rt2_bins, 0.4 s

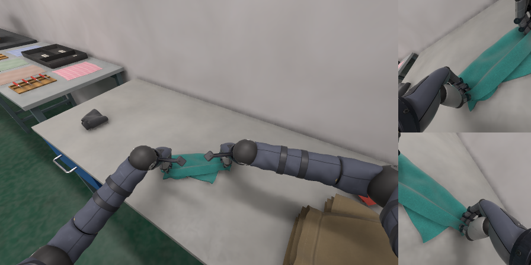R 567 -104 829, 3 1 -100, 99 12 3, 2, tips 17 41 122, 21 58 125, 4 58 125, -12 54 122, -27 56 109. L 552 123 823, 3 -3 -100, -99 11 -3, 1, tips 15 -35 125, 22 -52 126, 4 -51 125, -13 -47 122, -28 -49 110. Base. Head 0 42. Camera 134 -1 1389, 74 0 -67, 0 -100 0

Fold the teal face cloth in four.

0 128 128 126 126 128 129 255 128 127 129 128 129 128 128 129 128 127 129 128 127 129 128 128 128 127 130 128 129 255 128 128 128 128 128 128 128 128 128 128 128 128 128 128 128 128 128 128 128 128
